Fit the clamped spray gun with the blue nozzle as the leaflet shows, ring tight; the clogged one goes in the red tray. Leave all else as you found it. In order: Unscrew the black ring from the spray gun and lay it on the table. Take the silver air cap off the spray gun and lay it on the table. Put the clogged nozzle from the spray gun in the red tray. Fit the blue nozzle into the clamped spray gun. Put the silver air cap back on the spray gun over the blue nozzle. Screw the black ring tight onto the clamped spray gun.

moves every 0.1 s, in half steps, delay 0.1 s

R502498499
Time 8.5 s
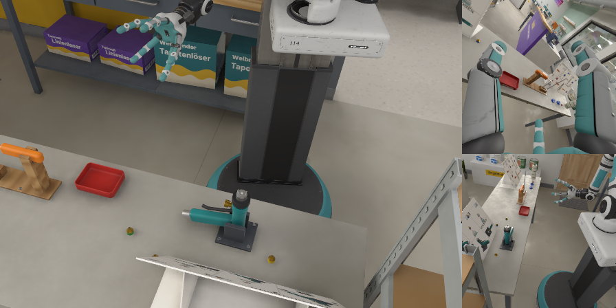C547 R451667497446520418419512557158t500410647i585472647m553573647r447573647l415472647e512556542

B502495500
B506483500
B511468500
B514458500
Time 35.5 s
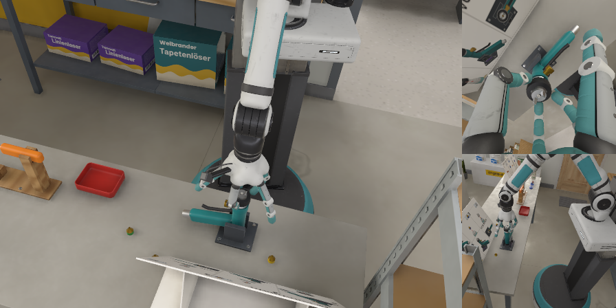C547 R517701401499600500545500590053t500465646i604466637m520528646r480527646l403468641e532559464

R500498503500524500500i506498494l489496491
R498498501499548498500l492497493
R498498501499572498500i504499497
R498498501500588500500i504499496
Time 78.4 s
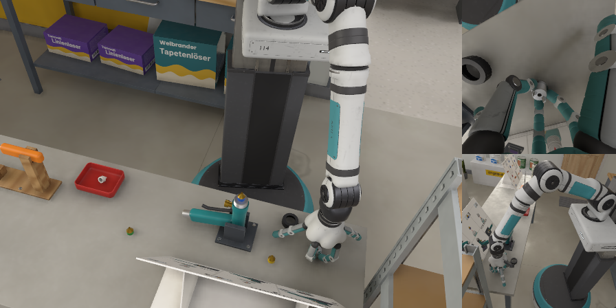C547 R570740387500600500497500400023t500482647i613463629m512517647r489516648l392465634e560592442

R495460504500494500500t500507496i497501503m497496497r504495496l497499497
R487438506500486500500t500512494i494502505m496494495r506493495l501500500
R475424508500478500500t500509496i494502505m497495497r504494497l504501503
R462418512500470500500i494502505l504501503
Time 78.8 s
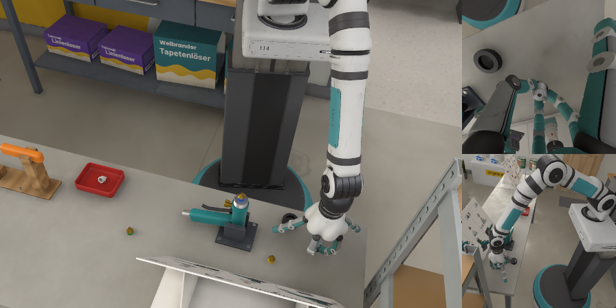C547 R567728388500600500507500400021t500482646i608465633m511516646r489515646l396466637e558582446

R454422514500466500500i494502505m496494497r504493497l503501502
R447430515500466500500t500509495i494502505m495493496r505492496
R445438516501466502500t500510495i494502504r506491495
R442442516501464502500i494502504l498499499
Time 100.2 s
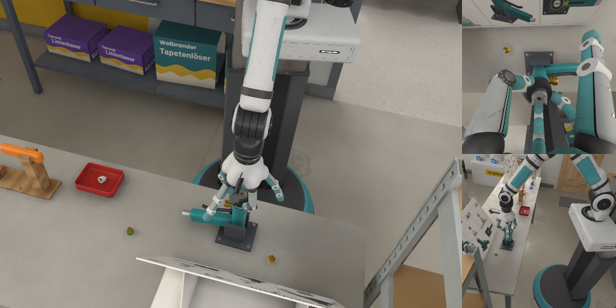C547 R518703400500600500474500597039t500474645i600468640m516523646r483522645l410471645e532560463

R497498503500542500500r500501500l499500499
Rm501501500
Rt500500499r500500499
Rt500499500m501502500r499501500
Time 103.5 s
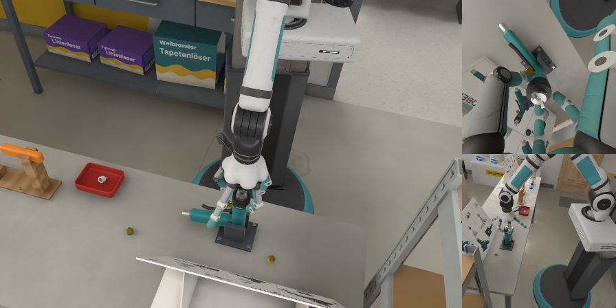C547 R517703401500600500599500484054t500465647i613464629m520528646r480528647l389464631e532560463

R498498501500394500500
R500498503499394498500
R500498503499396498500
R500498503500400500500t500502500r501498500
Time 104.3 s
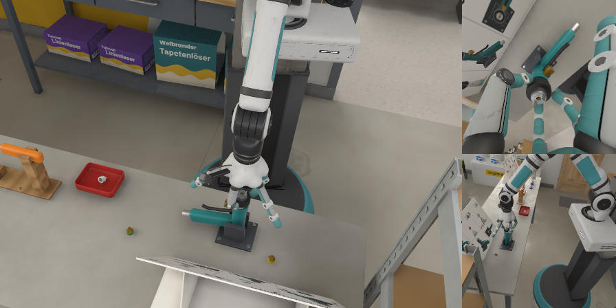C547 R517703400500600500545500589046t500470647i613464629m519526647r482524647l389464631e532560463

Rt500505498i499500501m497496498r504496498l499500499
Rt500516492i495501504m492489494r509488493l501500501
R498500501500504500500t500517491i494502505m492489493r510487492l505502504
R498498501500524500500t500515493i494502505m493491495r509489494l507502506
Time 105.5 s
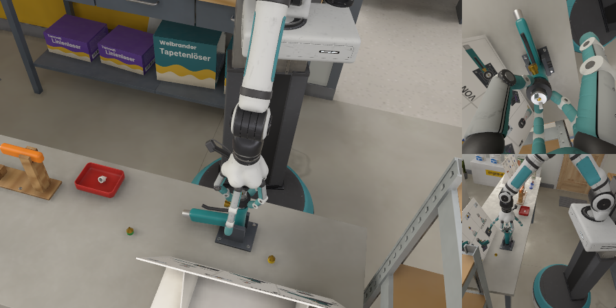C547 R517703400500600500599500490039t500473646i595469642m516522646r483522646l401468640e531560463

R500498503500606500500i495502503l505501503
R500498503500604500500l506502503
R500498503500604500500
R500498503500606500500l504501502
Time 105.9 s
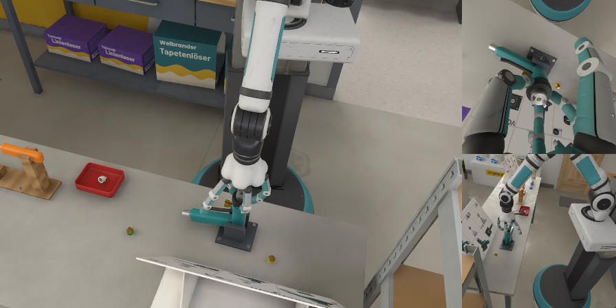C547 R517703400500600500554500416039t500473646i590471645m516522646r483522646l407470643e531560463

R500498503500606500500l504501502
R500498503500604500500
R500498503500604500500
R500498503500606500500
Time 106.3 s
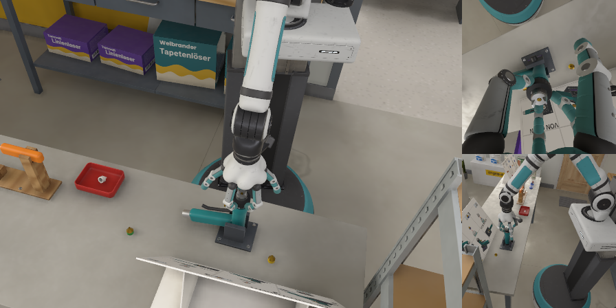C547 R517703401500600500478500402039t500473646i589471645m516522646r483522646l410471645e532560463

R500498503500606500500
R500498503500604500500
R500498503499604498500
R500498503499604498500
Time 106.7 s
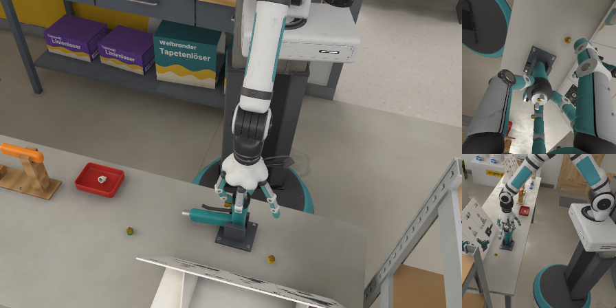C547 R517703401500600500421500439039t500473646i589471645m516522646r483522646l410471645e532561463

R498498501500606500500
R498498501500606500500
R498498501500604500500
R498498501500604500500
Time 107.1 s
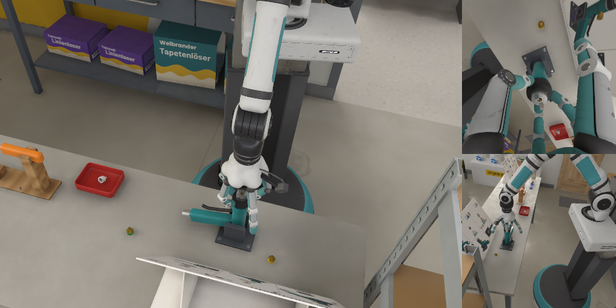C547 R517703401500600500403500523039t500473646i589471645m517522646r483522646l410471645e532561462

R498498501499606498500
R498498501499606498500m487486491r514483489
R498498501500604500500
R498498501500604500500t500520489m488487492r513484490
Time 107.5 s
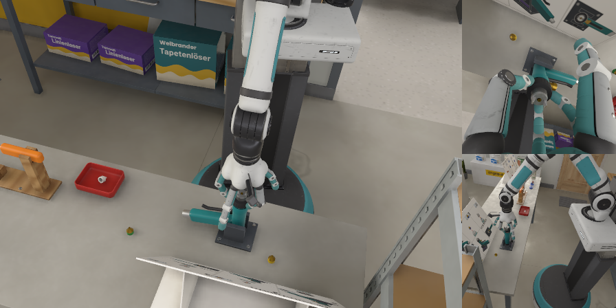C547 R518703401500600500448500586039t500473646i589471645m516522646r483522646l410471645e531561462

R500498503500590500500t500509496m495494497r506493496
R498498504500570500500t500499500m500499500r500499500
R498498501500542500500m501500500r499500500
R498498501m500501500r500501500
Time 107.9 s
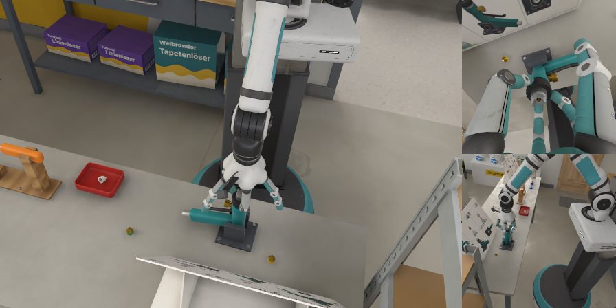C547 R517703401500600500499500600042t500471646i589471645m517523646r482523647l410471645e531561462

Rt500500499m500501500r500501500
Rt500499500m501502500r499501500
Rt500495500i504499498m503505500r496504500l496499498
Rt500494500i513496492r496505499l487496492
Rt500496500i513496492r498504499l487496492
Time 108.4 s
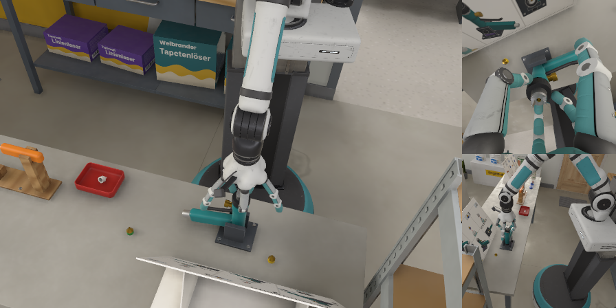C547 R517703400500600500500500600049t500467646i591471645m519526646r480526647l409470644e531561462

R500498503500482500500i513496492r500502500l487496492
R500498503500460500500t500500501i512496491l489497492
R500498503500432500500i509497492l491497493
R498498501500410500500
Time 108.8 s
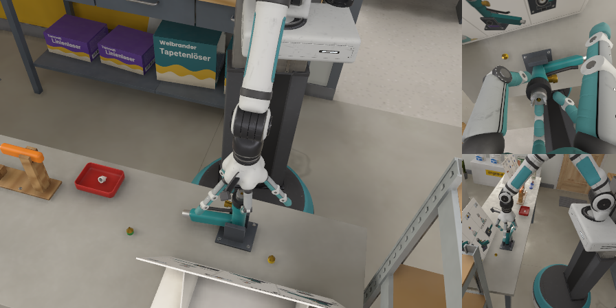C547 R517703401500600500479500598055t500465646i608465633m521528646r479529646l392465634e531561462

R498498501500400500500
R500498503499398498500l497499497
R500498503499398498500
R498498501500398500500
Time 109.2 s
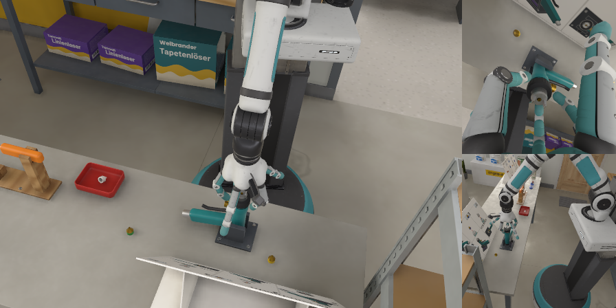C547 R517703401500600500413500549054t500465647i608465634m521528646r479529647l389464631e531561463

R498498501500398500500i504498497l498499498
R500498503500398500500
R500498503500398500500i504499496
R498498501500398500500i503499497l499500499
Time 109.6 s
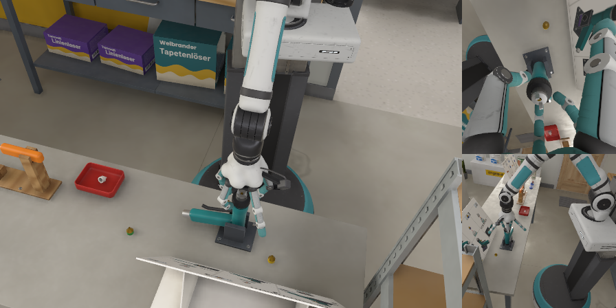C547 R517703401500600500404500474054t500465647i611464631m521528646r479529647l387463629e532561463

R498498501500404500500t500504500m499499501r501498500
R498498501500424500500t500506500m497496501r503496500
R500498503500448500500t500506500m497496500
R500500503500476500500t500506500m497495500r503496500
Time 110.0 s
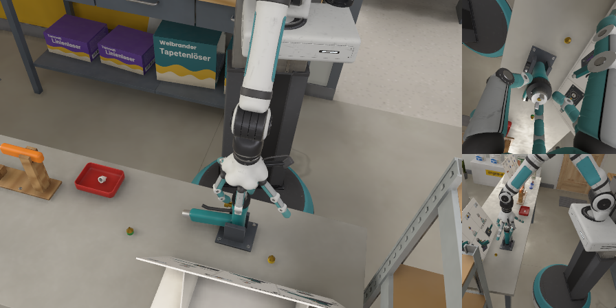C547 R517703401500600500434500425046t500470647i612463629m519526647r481526647l388464630e532561463

R498500501500494500500m497495500r503496500
R498498501t500503498m498498499r501498499
Rt500514493i497501503m493490494r506491495l501500501
R498500501499508498500t500522489i494502505m489485491r510486492l504501504
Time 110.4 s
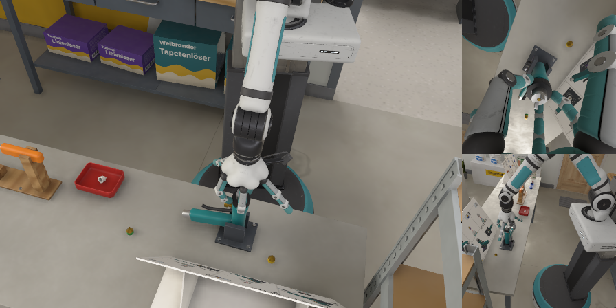C547 R517703401500600500436500423041t500472647i612463630m517524647r483523646l389464631e532561462

R498498501499530498500t500521489i494502505l507502506
R498496501500554500500t500522488i494502505m489484491r510486492l507502506
R498498501500578500500i494502505l506502505
R498498501500596500500t500521489i494502505l505502504
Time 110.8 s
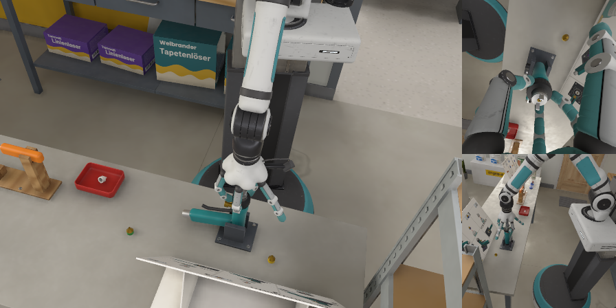C547 R518703401500600500417500445039t500473646i606466635m517523646r484523646l395466636e531561462

R498496501500602500500i494502504
R498496501500602500500i494502504m488485491l503501502
R498496501498602501500i494502504
R497498503498602501500i494502504
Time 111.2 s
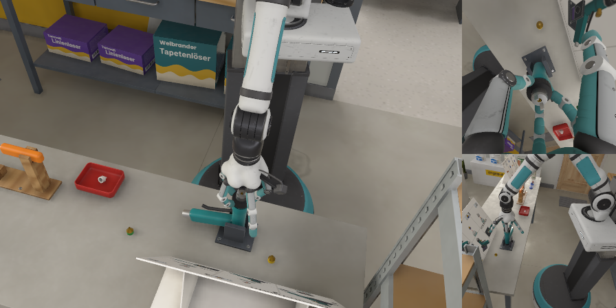C547 R518703401500600500404500527039t500473646i598468641m517523646r485523646l400468640e532561462

R497496503500602500500l502500501
R498496501500600500500i498501501m487486491r506485493l502501501
R496498501500586500500
R497496503500564500500m483488491r502483493l503501502
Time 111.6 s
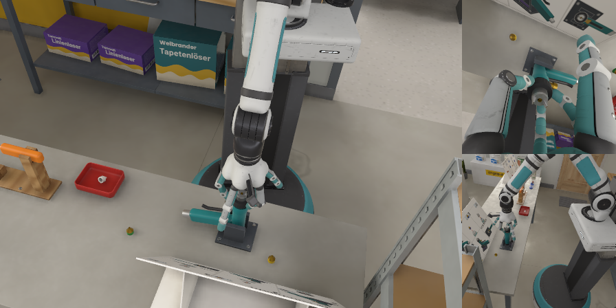C547 R518704400500600500445500583039t500474646i593470644m521519646r490526645l403468641e532561462

R498496504500538500500i499500500m482492492r499480493l504501502
Rt500520489i498500501m482494492r498478492
Rt501519490i498501501m483497494r497478493
Rt501518491i498501501r496478493l502501501
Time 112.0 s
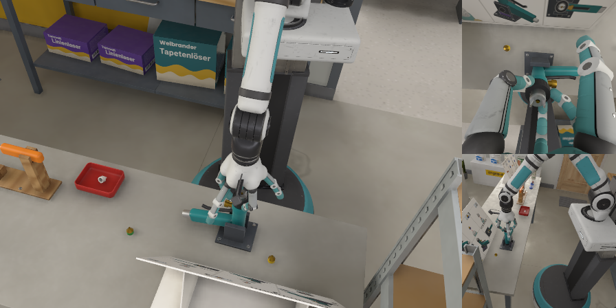C547 R517703400500600500458500591038t500474646i591471645m519517645r489527646l407470644e531561462

Rt501515493m489496496r498482494
Rt500506497i500499500m495499498r500494498l501500500
Rt500500499i501499499m501500500r501500500l499500500
R502498506t500499500r500501500
Rm500501500r498500500
Ri501500500r498500500
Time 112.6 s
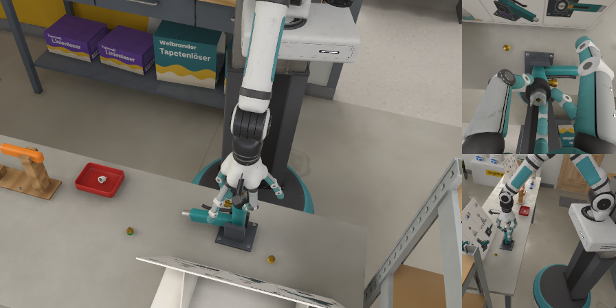C547 R517703400500600500459500591042t500471647i592470644m521518645r490528646l406470644e531561463

Rt500499500m500502500r497502500
Rt500494499i506498497m502507500r494504500l495498496
Rt500488499i512496492m504513500r490505500l488496492
Rt500490500i515495489m503512501r491504501l486495490
Rt500495501m501507501r494501501l489496492
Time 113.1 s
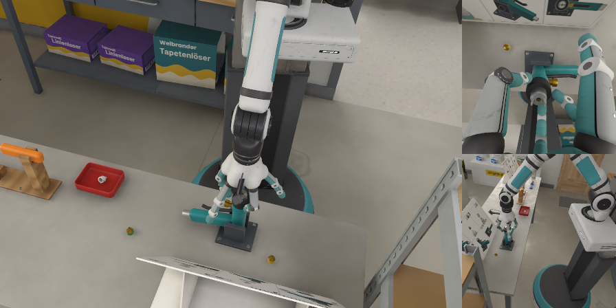C547 R517703401500600500459500591057t500462646i600467639m523527646r482532646l399467639e531561462

Ri509497493r497500501l493497494
R498496501i506498495r498500500l495498495
R500482503m500501500r499500500l496499496
R500464503i501500499r499500500
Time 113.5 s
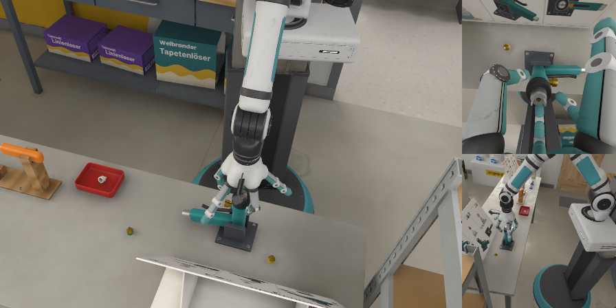C547 R517703401500600500459500591064t500460647i612463630m524532647r477533647l390464632e532560463

R498444504497500497500i502500498l498499498
R494430508495500494500i503499497
R480426520484500488500
R471432533476500478500l496499496
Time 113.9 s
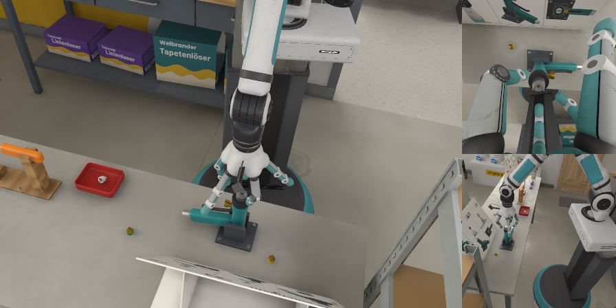C547 R517690402503600496459505591064t500460647i611464631m524532647r477532647l391464633e531551474

R463446543471500472500
R461460544469500471500
R460466545468500469500l497499498
R460468545467500471500
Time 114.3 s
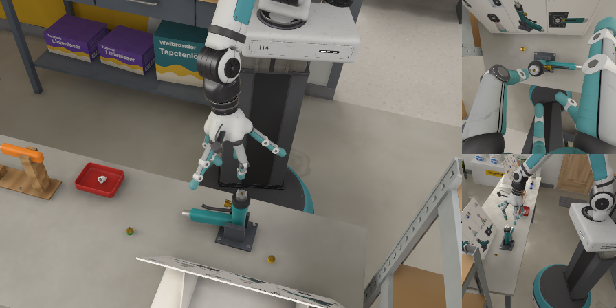C547 R509679410523594475463532587064t500460647i611464631m524532647r477532647l390464632e526545488

R461468544467500471500l497499497
R463470543467500471500
R468474536471500475500
R475480529476500481500
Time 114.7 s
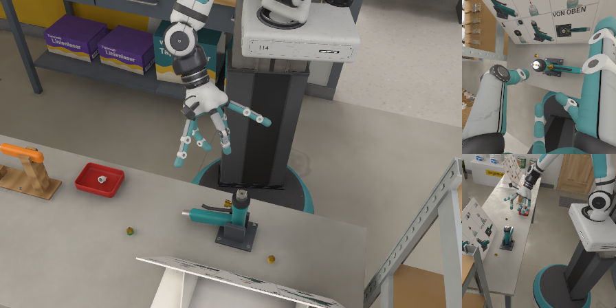C547 R502672418541578453474560576064t500460647i611464630m524532647r477532647l387463629e518544495

R486488517485498489500
hold
hold
hold
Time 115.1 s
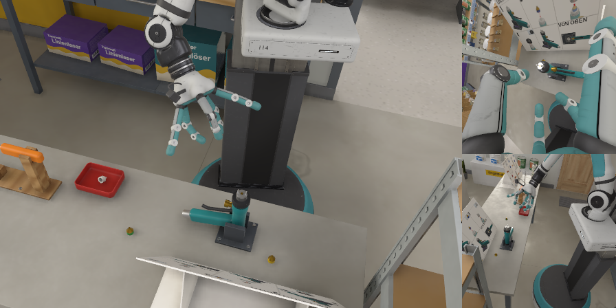C547 R499670421547570447478568570064t500460647i611464630m524532647r477532647l387463629e515545496

hold
hold
R501500502
hold
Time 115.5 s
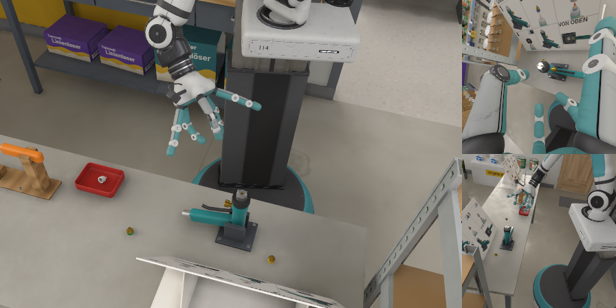C547 R499670421547570447477568570064t500460647i611464630m524532647r477532647l387463629e515545496

hold
hold
hold
hold
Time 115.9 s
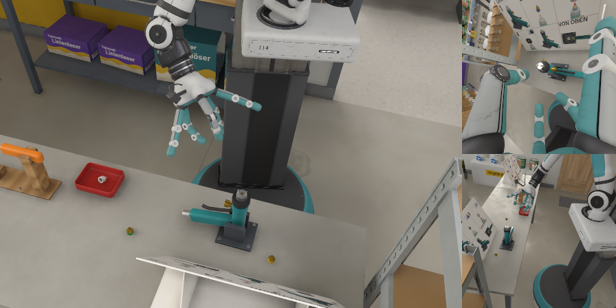C547 R499670421547571447477568570064t500460647i611464630m524532647r477532647l387463629e515545496

done
